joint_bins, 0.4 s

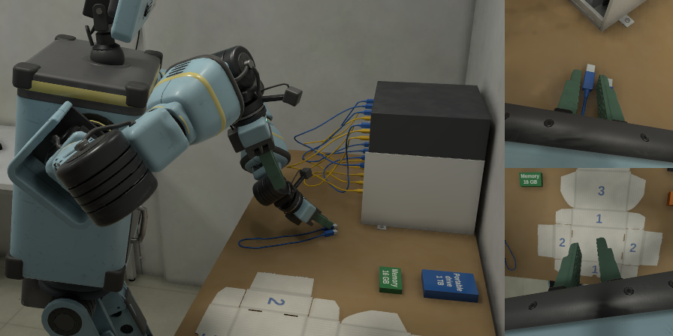R joints 145 69 -103 132 99 -91 62, 366 -301 1216, 38 -2 -92, -1 -100 1, 22. L joints 95 22 -123 99 25 -79 125, 541 163 876, 73 27 -63, 34 -94 0, 22. Torso joints 500. Base. Camera 279 -1239 1632, 4 92 -39, 100 -5 -2

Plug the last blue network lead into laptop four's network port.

128 128 128 128 128 128 128 51 126 126 125 123 126 131 130 50 128 128 128 128
